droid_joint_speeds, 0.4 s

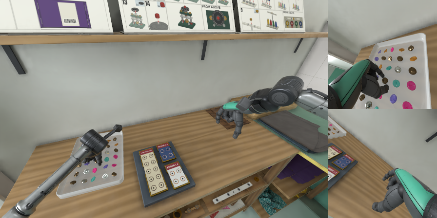R joints 52 76 -36 119 72 -69 23, 491 -288 201, 0 -1 -100, 97 26 0, 49, tips 15 3 125, 15 91 125, 6 43 74, -10 40 66, -22 39 60. L joints 35 32 -37 103 5 -102 81, 525 243 19, -1 0 -100, -63 -78 1, 13, tips 15 -27 124, 15 -66 125, 6 -44 75, -10 -40 66, -22 -39 60. Torso joints 249. Base. Head -6 26. Camera 145 -10 522, 83 -9 -54, -10 -99 1

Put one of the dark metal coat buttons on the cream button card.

[0.00, 0.00, 0.00, 0.00, 0.00, 0.00, 0.00, 0.48, 0.000, 0.000, 0.000, 0.000, 0.000, 0.000, 0.000, 0.000, 0.000, 0.000, 0.000, 0.000, 0.000, 0.000, 0.000, 0.00, 0.00, 0.00, 0.00, 0.00, 0.00, 0.00, 0.94, 0.002, -0.012, 0.000, 0.002, 0.011, -0.001, 0.000, 0.000, 0.000, 0.000, 0.000, 0.000, 0.000, 0.000, 0.000, 0.000, 0.000, 0.000, 0.000, 0.00, 0.00]
